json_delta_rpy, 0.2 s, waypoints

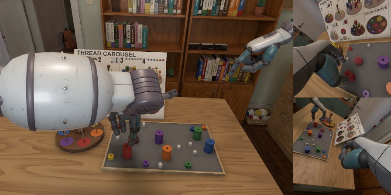R 802 -261 251, 0 0 -100, 39 92 0, 0, tips 44 96 117, 40 136 150, 8 50 80. L 675 211 100, 2 0 -100, -84 -54 -1, 46, tips 21 -25 154, 34 -91 155, 9 -91 155. Camera 181 204 530, 86 -10 -50, -10 -99 3

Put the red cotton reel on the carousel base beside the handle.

{"right": {"position": {"x": 0.3, "y": 0.2, "z": -0.2}, "thumb": {"thumb_x": -0.1, "thumb_y": 0.0, "thumb_z": -0.1}, "index": {"index_x": 0.3, "index_y": -0.2, "index_z": -0.4}, "middle": {"middle_x": 0.0, "middle_y": -0.6, "middle_z": 0.3}}, "left": {"position": {"x": -4.2, "y": -4.2, "z": -16.3}, "rotation": {"roll": 0.1, "pitch": 0.5, "yaw": -0.5}, "thumb": {"thumb_x": 0.2, "thumb_y": 0.2, "thumb_z": 0.0}, "index": {"index_x": 0.0, "index_y": -0.1, "index_z": 0.0}, "middle": {"middle_x": 0.0, "middle_y": -0.1, "middle_z": 0.0}}}
